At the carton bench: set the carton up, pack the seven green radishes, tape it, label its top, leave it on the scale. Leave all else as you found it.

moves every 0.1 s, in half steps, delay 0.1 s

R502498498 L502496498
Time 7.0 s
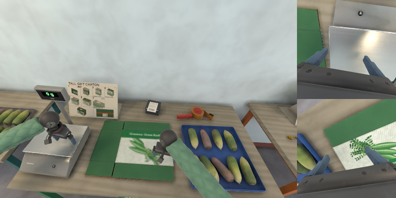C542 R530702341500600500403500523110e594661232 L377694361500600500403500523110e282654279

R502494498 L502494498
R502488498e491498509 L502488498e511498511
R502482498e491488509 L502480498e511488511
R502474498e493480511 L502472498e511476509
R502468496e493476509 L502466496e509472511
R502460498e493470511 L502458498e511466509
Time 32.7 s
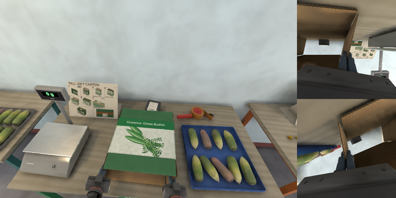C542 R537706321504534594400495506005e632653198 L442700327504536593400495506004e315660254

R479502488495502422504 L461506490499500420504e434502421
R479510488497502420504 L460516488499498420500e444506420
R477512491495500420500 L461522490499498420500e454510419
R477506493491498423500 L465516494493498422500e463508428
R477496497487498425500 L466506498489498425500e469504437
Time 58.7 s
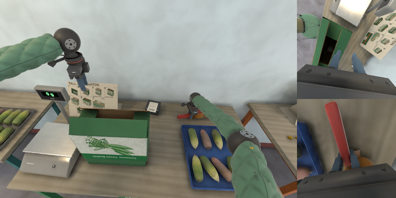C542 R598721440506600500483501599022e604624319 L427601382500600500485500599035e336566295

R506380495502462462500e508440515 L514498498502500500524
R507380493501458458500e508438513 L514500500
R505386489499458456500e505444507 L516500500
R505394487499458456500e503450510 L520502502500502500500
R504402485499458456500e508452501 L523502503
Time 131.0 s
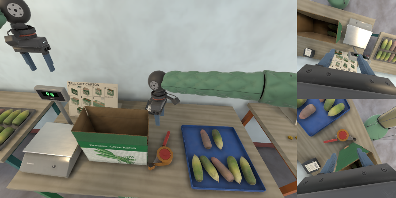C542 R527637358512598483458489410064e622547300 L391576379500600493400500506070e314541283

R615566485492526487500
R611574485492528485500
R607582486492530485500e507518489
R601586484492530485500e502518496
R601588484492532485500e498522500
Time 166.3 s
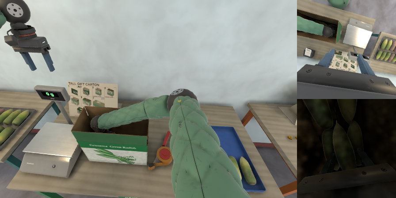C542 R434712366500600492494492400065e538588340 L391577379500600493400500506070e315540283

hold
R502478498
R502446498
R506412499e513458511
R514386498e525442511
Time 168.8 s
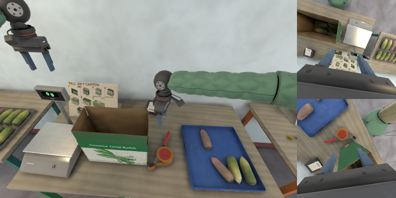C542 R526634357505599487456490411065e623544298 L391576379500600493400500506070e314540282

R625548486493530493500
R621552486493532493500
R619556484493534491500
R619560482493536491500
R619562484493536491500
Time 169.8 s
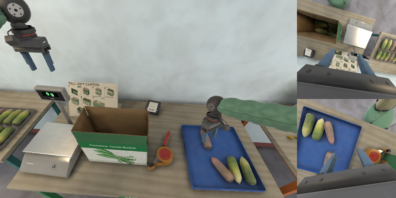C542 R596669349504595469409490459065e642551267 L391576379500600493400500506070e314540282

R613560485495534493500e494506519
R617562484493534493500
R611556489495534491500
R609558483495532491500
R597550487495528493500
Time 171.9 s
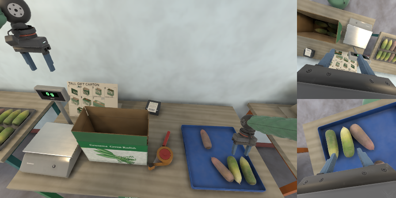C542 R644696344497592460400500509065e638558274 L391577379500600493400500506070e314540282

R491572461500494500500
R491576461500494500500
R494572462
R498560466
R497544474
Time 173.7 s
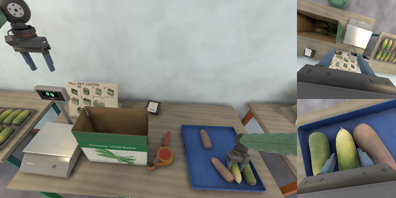C542 R643723331498592460400500504065e633568280 L391577379500600493400500506070e314540282

R498496498500500500497
hold
hold
R500494496500500498497
hold
R500496496500500500497
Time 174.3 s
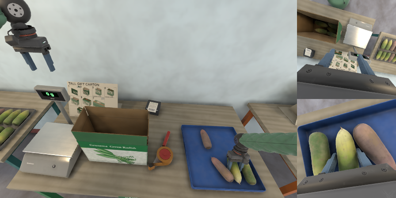C542 R643723331499591459400501504059e633568280 L391577379500600493400500506070e314540282

hold
R498496498500500500497
hold
hold
R500478498
R500448498
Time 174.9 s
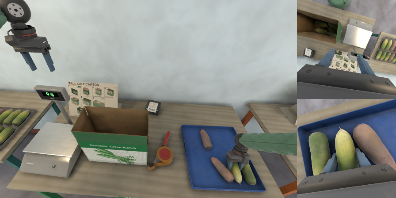C542 R643722331499591459400500504055e634568280 L391577379500600493400500506070e314540282

R492412497502498500500
R476384501502494500500
R452378504500486500500
R423390509498476500500
R399406516498470502500
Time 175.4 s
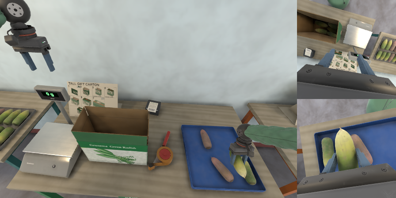C542 R633695333503592460400501493055e643554265 L391576378500600493400500506070e314540282

R390420521498466502500
R387428519496466500500
R383428520498464500500
R387426517498464502500e484498540
R387424517498464502500e479496549
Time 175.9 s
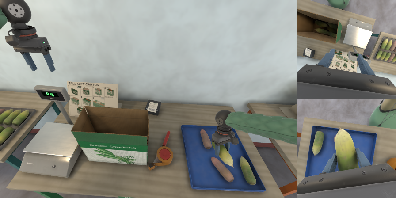C542 R606678338514591462407500464055e643553265 L391577379500600493400500506070e314540283

R383422520498464502500
R383424518498464500500
R387428519498466500500
R381426520498464502500
R387428519498466502500
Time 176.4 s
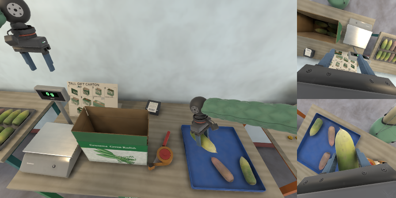C542 R575658344526591467424498435055e638552275 L391576379500600493400500506070e314540282

R383424520500464500500e451490582
R387430517500466500500
R381428520498466500500
R381434520498468500500
R376440522498466502500e417490598
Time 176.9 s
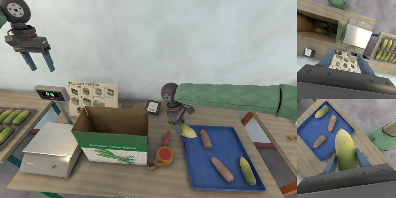C542 R540638351535591478452497412055e623549299 L391577379500600493400500506070e314540282

R374450523498468502500e413484597
R374456521500472500500e402488596
R370466521500474500500e392494595
R368476521500476502500e384496592
R364486522500478502500
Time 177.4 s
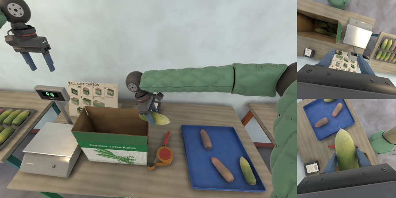C542 R505629358539591487477496403055e598545322 L391577379500600493400500506070e314540282

R366496522500480500500
R374518521500482500500
R387550517500484502500e382530558
R417584514500488502500e396542544
R457612507500492500500e427560527
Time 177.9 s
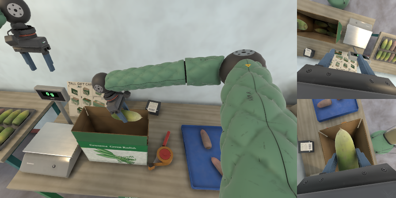C542 R474639364541591492493495400055e569550338 L391577379500600493400500506070e315540283

R490630501e455576511
R510636497e468576504
R518636496500500502500e474576499
R519638494e471576497
R515630492498500500500e469574495
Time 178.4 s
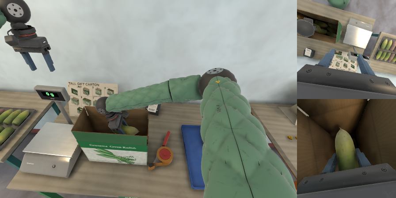C542 R473672364541591493495494400055e563565340 L391577379500600493400500506070e314540283

R515624492e463572496
R511612495498502500500e465568494
R506592495e465560494
R504578496e467552494
R502562496e467544496
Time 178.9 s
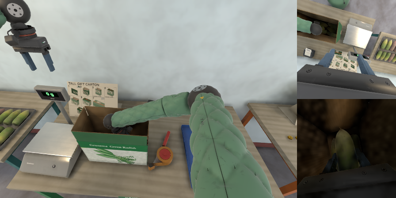C542 R476703363541591490494492401055e556582338 L391577379500600493400500506070e314540283

R502536498e473530497
R502514500
R498498498
hold
hold
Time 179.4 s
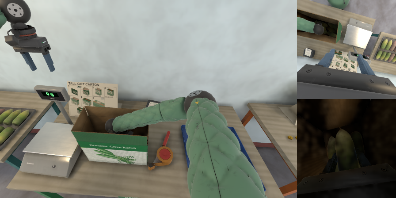C542 R476711363541591490494492400055e554587337 L391577379500600493400500506070e314540283

R500496498500498500511
hold
hold
hold
R500480498
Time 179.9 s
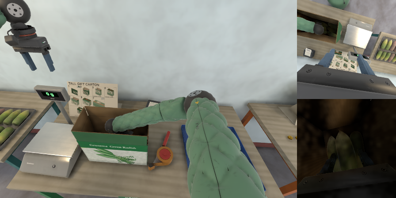C542 R476710363541591491495492400066e554587337 L391577379500600493400500506070e314540283

R500452498
R498418498
R498388500502502500500e517450510
R494370501e516436512
R488364501502500500500e508434513
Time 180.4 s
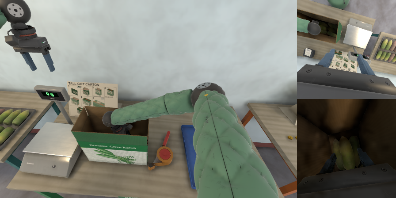C542 R476687364540591492494493400066e561575338 L391577379500600493400500506070e314540283

R484366502504500500500
R486364502
R488364501e501442508
R490364499e497438508
R505370493500502498500
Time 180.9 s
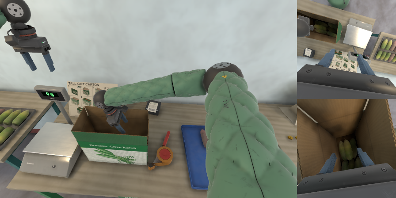C542 R472651365540591494494495400066e566556339 L391577379500600493400500506070e315540283

R529376489500506500500
R563396485502510502500
R598434479504514502500e586472460 Le514508513
R622466474502516502500e600482446
R630488475502518502500
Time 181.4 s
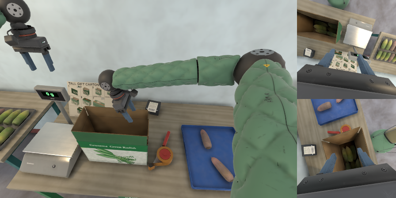C542 R492628360538592492485498401066e589545329 L391576379500600493400500506070e315540283

R632502475504520502500
R626510475504520502500
R626516475506524503500e593506419
R624522474506526503500
R622530474506526503500
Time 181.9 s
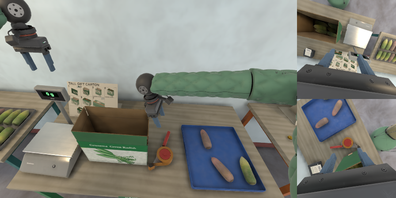C542 R528632354533594489464502407066e619547304 L391577379500600493400500506070e314541283

R618536474506528503500
R620542476509530505500
R620548476509532505500
R620552476509534505500
R616552478509534505500
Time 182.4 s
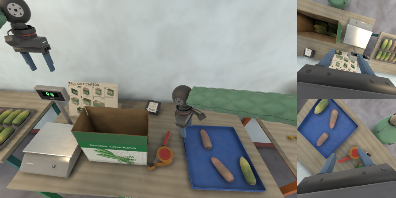C542 R557644348526596488442505419066e635550281 L391576379500600493400500506070e314541283

R616554477509534505500
R616552477509534505500
R612550477509532505500
R616552478509532505500
R616552478509534505500
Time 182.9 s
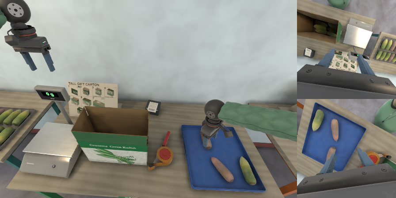C542 R592661342516598488417507444066e647548254 L391577379500600493400500506070e314541283

R616552478509534505500e513502456 Le514504513
R616552478509534505500e508504463
R616550478509534505500e507500471
R614550479511532505500e504496483
R616552477509532505500e501502492
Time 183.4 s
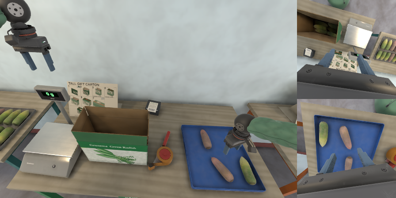C542 R622674337508599492404505471066e650548242 L391576379500600493400500506070e314540283

R612550479509532505500e500504498
R609546481508532503500e497506510
R597540483508528503500
R585536484506524503500
R573530486506520503500
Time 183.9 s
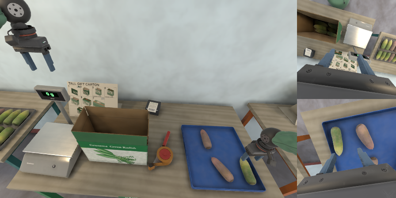C542 R651688332502600498400502500066e651548238 L391577379500600493400500506070e314540282

R559522489504516502500
R539512489504512500500
R515504494
R502498496
hold
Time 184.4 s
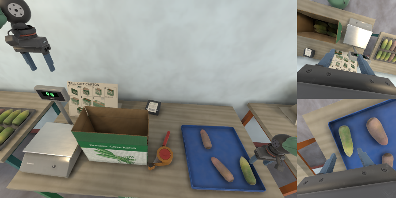C542 R662693331500600501401500511066e651548240 L391577379500600493400500506070e314540282

hold
R500528498
R500560498500502500500
R498580500
R498584502
R498578500500500500500
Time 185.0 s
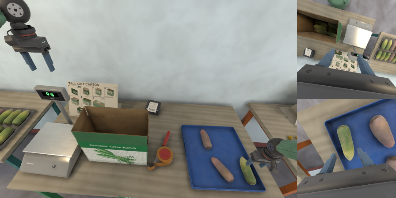C542 R663705331500600501401500512066e648551251 L391577379500600493400500506070e314540283

R498562498e469548566
R499546494
R499546490
R497530494
hold
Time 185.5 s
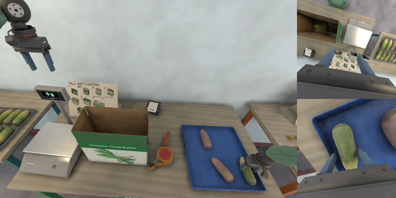C542 R662723331500600500401500512066e642561265 L391576379500600493400500506070e314540282

R498494500
hold
hold
hold
R498496498500500500497
hold
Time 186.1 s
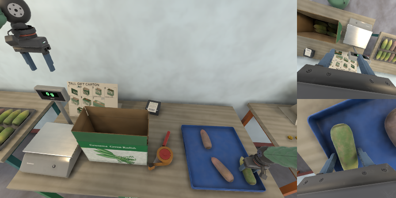C542 R663724331500600500401500512066e642561265 L391577379500600493400500506070e314540282

hold
R500494496500500500497
hold
R498494498500500500497
hold
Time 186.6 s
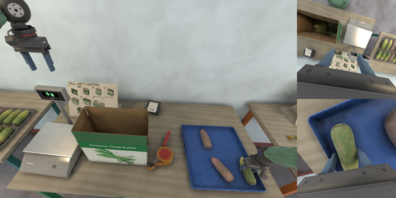C542 R663724331500600500401500512058e642561265 L391577379500600493400500506070e314540282

R498496498500500498497
hold
R500496496500500500497
hold
R500496496500500500497
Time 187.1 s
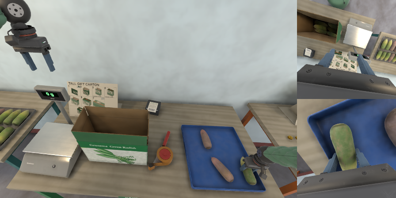C542 R663724331500600500401500512052e642561265 L391577379500600493400500506070e314540282

R498496498
hold
R498478498
R498448498
R492414497502498500500
R476386499502494500500
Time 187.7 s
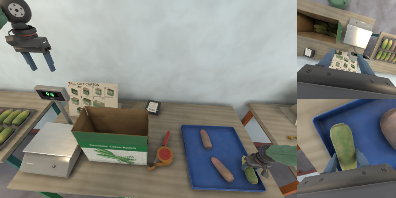C542 R662717331500600500401500512052e644558262 L391577379500600493400500506070e314540282

R450380502500488500500
R419392509498480500500
R397414514498472502500
R385426519498468502500
R379432520498468502500
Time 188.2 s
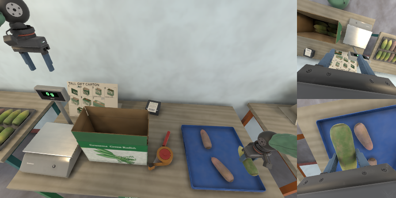C542 R643690334500600500400500494052e650545245 L391576379500600493400500506070e314540282

R379434518500468502500e501508506
R381432516500468502500e499508510
R379428514500468502500e496512521
R381430514498468500500e494512531
R381434516498468500500
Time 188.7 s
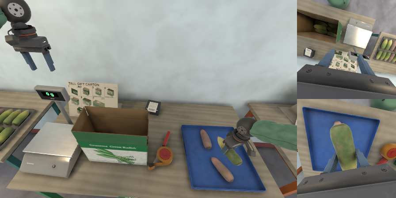C542 R611673339499600499407499465052e650544242 L391576379500600493400500506070e314540282

R381434518498468502500
R381434518498468502500
R379430518500468502500
R381432516500468502500
R383432514498468500500
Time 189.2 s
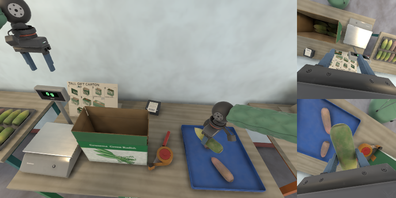C542 R576654345499600498423498436052e647547253 L391577379500600493400500506070e314540283

R379430514498468500500
R381432516500468502500
R381434516500468502500e462514591
R379436516498468500500e451512602
R377442518498470500500e444512607
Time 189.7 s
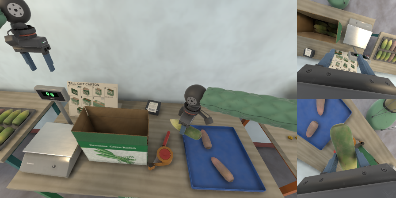C542 R544636350499600497446497416052e639551274 L391577379500600493400500506070e314540283

R373450517500472502500e436516608
R369454517500474502500e427510613
R371462517500476500500
R371468517500478500500
R365476516500478500500
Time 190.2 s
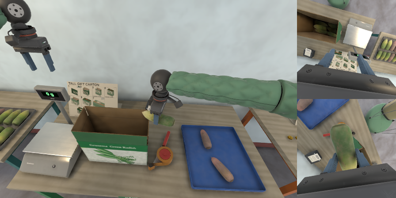C542 R509626356500600496468496405052e621553301 L391577379500600493400500506070e314540283

R365484518500480502500
R367490517498482502500e387512600
R369494517500484500500e382506594
R367500517500484500500e379514586
R367514517500484502500e370524579
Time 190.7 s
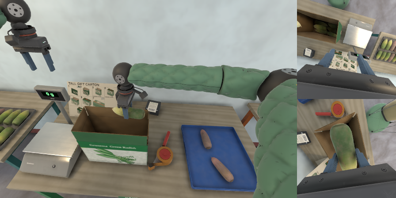C542 R476625361500600495483495401052e599555321 L391577379500600493400500506070e314540283

R379536516500486502500e381532564
R401570511502490500500e395546548
R428600508502492500500e415558532
R458618505e436564518
R476628503e449568508
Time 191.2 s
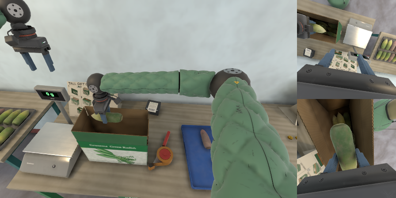C542 R448647366501600495494495400052e569567337 L391577379500600493400500506070e315540283

R482630502502500502500e452570504
R477628507506500501500e444568504
R464626516510502501500e430568506
R454618521514502498500
R454610523516500498500
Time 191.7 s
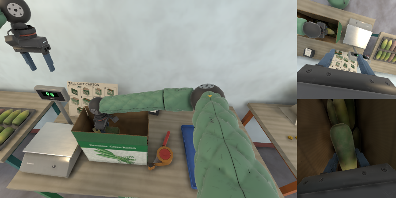C542 R439681370500600501494501400052e554583338 L391577379500600493400500506070e314540283

R466600518512500501500
R485590510508500501500e447552494
R500574502
R506558499
R506540497
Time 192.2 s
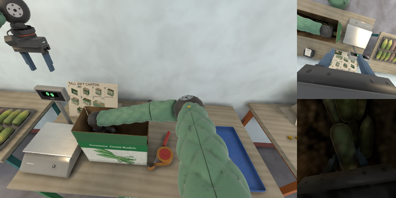C542 R434703372500600507495507400052e545594337 L391577379500600493400500506070e314540283

hold
hold
R500496500
hold
hold
